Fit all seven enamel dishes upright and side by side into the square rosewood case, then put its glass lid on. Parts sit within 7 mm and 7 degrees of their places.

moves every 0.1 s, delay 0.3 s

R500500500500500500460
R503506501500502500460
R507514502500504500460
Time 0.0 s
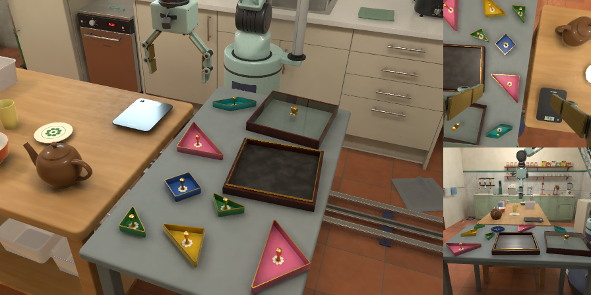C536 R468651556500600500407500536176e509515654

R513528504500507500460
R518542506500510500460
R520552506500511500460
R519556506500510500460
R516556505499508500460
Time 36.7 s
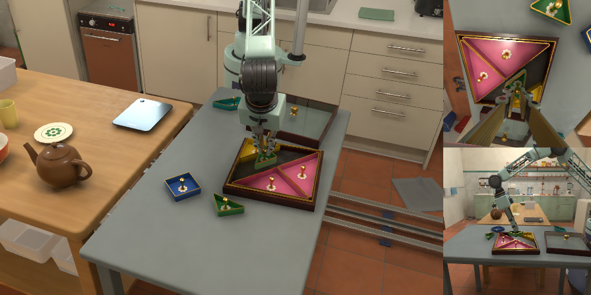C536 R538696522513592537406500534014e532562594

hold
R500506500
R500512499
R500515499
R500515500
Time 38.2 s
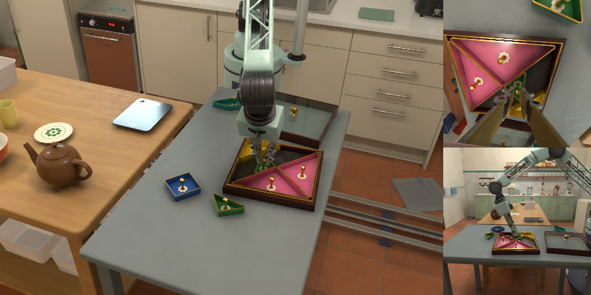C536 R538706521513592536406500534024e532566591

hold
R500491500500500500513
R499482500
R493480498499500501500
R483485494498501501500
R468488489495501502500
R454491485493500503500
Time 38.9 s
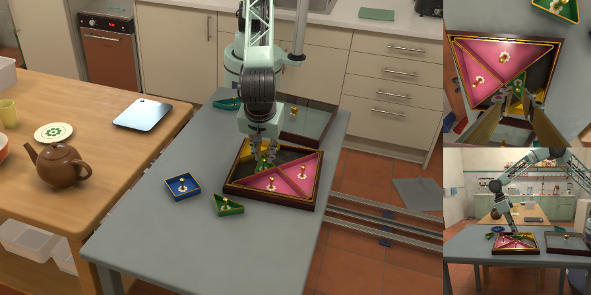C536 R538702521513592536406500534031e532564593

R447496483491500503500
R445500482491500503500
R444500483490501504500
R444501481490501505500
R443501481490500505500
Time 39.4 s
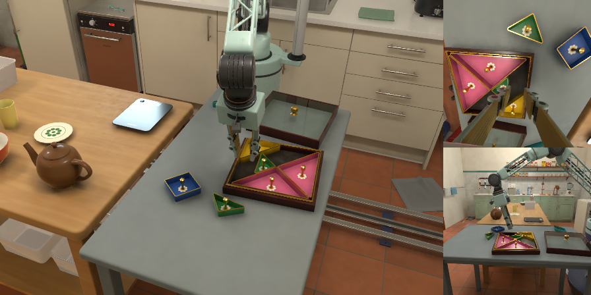C536 R519696515510596527406500535040e523560596

R444502481490500505500
R449503484490500505500
R456504485491500505500
R468506489493500504500
R478508493495501503500
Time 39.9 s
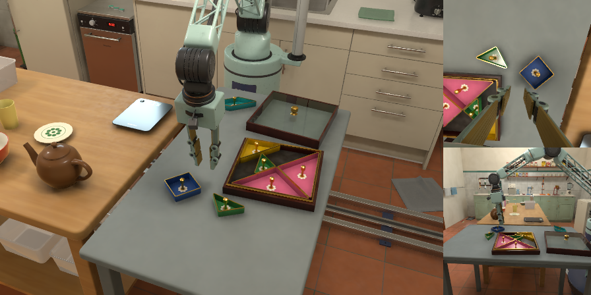C536 R488696505505599511407501536040e509560599

R490508497
R497508499
R500505499
R500502499
R501501500
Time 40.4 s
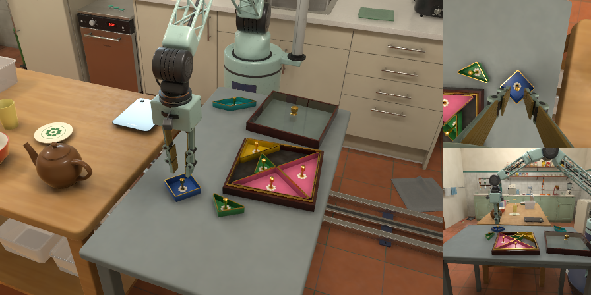C536 R472699500501600501407501537040e501561600

hold
hold
hold
R500506500499500500490
R500513500
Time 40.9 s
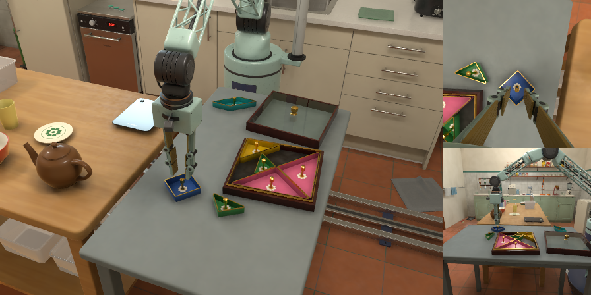C536 R472701500500600500407500536040e502562600

R500518500
R500518500
R500512500
R500507500
hold
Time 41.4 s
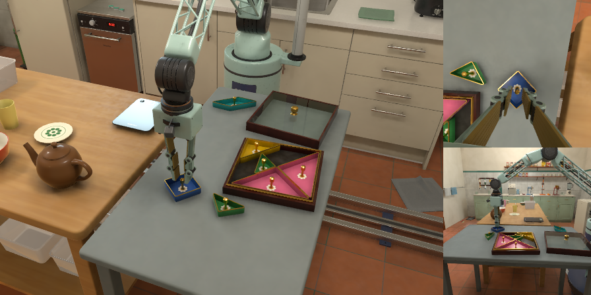C536 R472707500500600500407500536030e501563598

hold
hold
R500500500500500500470
hold
hold
hold
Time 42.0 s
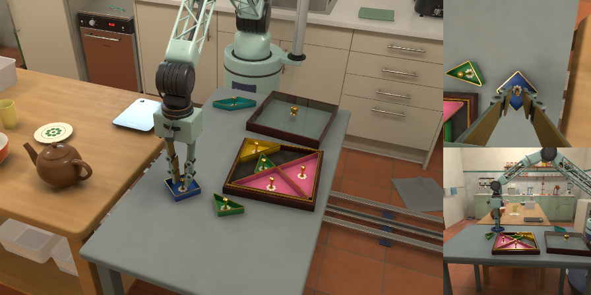C536 R472709500500600500407500536030e501565597

hold
hold
hold
hold
R500490500
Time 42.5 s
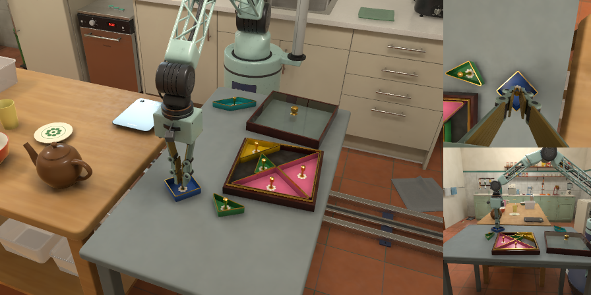C536 R472710500500600500407500536014e501565597

R502478501
R510464505
R520458508
R535465515
R547479520
R554492523
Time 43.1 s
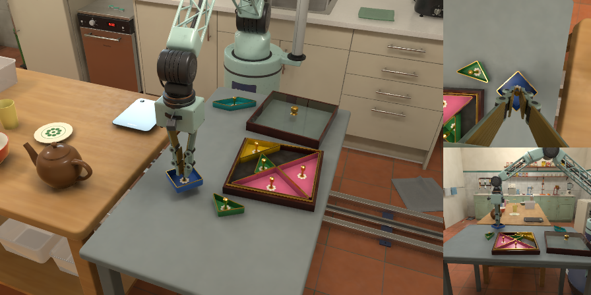C536 R475699501500600499407500537014e503560601

R557497525
R558500525
R558500526
R557500525
R557500525
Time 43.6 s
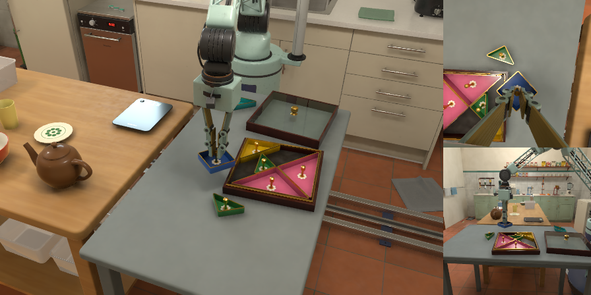C536 R502691513499600498407499537014e518544611

R557499525
R557500525
R553503523
R547506520
R534511515502500498500
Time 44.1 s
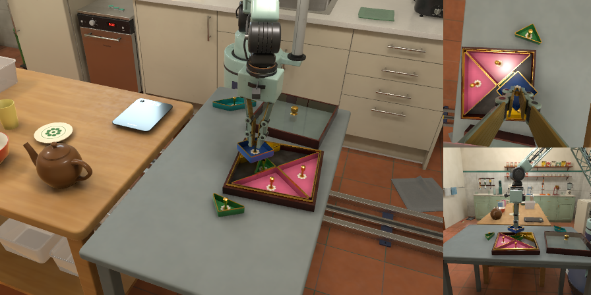C536 R534691527499600498407499537014e535534620

R521516509
R509515503
R502510500
R499505499
hold
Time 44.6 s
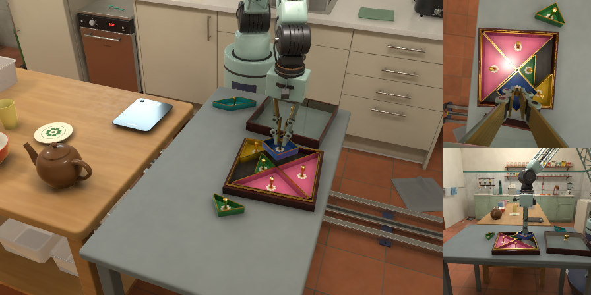C536 R553696535499600500407499536014e547532623

R500500500
hold
hold
hold
R500505500
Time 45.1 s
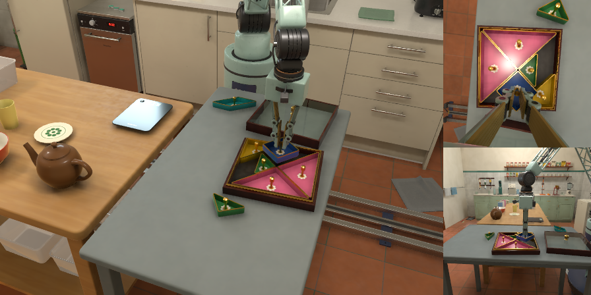C536 R553698535500600500407500537014e547533621

R500511500
R500515500
R500515501
R500513500
R500508500
R500504501
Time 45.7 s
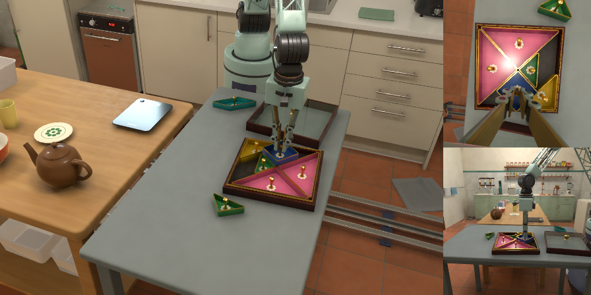C536 R553702535500600500407500537014e547535619

R500502501500500500513
R500501500
hold
hold
hold
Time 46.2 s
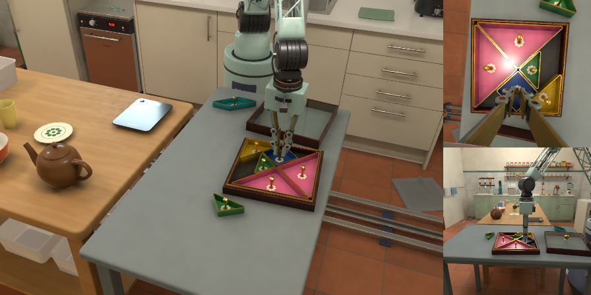C536 R553707535500600500407500537014e547537617

hold
R500491500500500500513
R499482501
R496479509500501500500
R493484520501502500500
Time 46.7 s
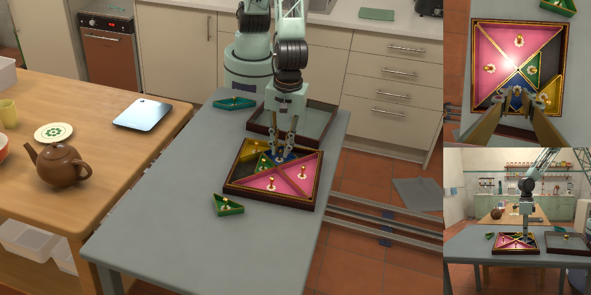C536 R553707535500600500407500537030e547537617

R487488536503503499500
R481491549504504498500
R477495557504504498500
R477497559505504498500
R478498559506504499500
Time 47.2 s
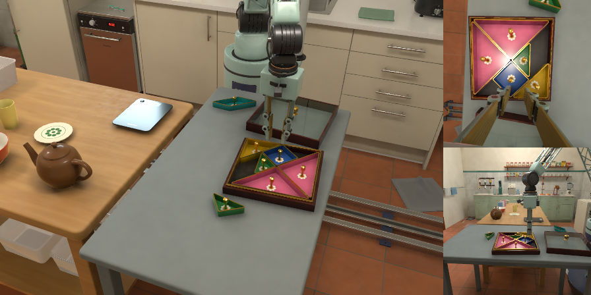C536 R549698547501600502408500540040e545529626

R477499559507504499500
R477500559506505498500
R477500559506505498500
R478499560507504499500
R478499559506504499500
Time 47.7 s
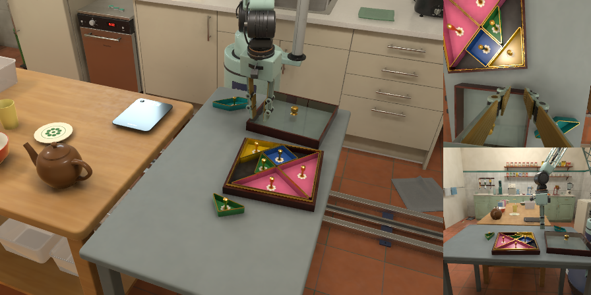C536 R536696579505600507412501547040e536518642

R477500559506504498500
R477500559506504498500
R479502554506504499500
R481503549506503500500
R485505538506502500500
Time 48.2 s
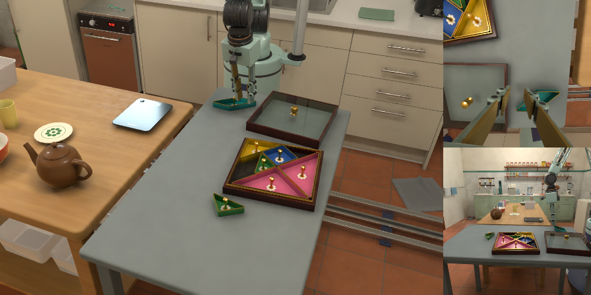C536 R524696611511599513416503555040e527511657

R490506526505502500500
R495507513
R499508504
R500506500
hold
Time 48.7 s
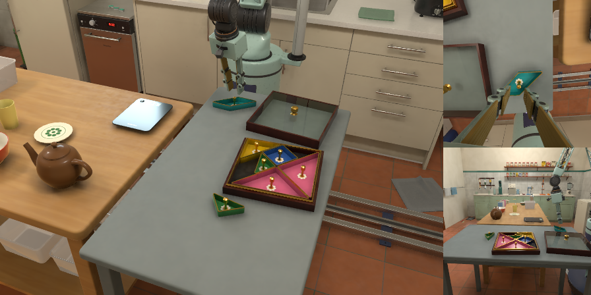C536 R516698632515597517420502560040e519508664

R500500500
hold
hold
R500507500500500500490
R500514499
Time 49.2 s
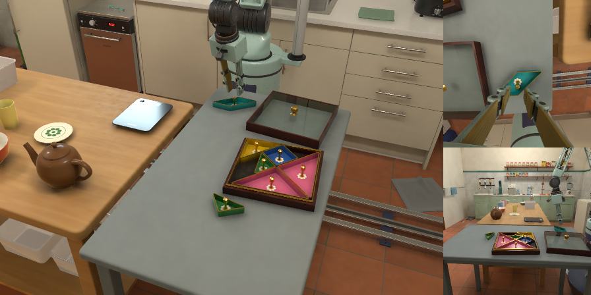C536 R516700632514597519419500559040e518510661

R500518499
R500516500
R500512500
R500507500
hold
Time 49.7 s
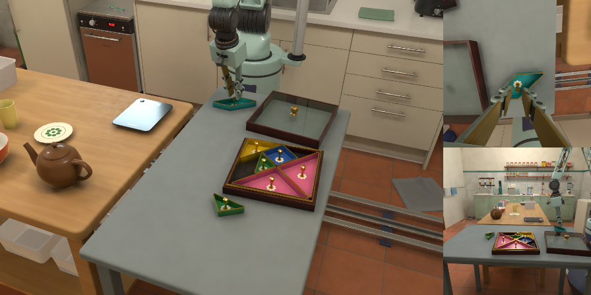C536 R516706632514597520419500559030e517513655

R500501500
hold
R500500500500500500470
hold
hold
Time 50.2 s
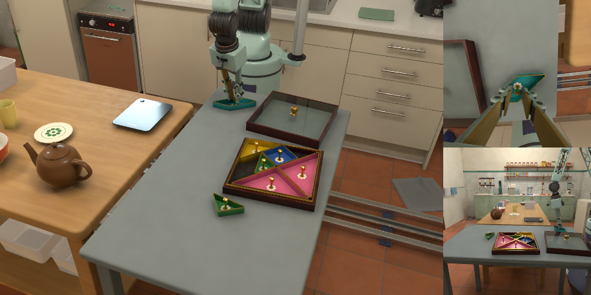C536 R516709632514597519419500559030e515515651

hold
hold
hold
hold
hold
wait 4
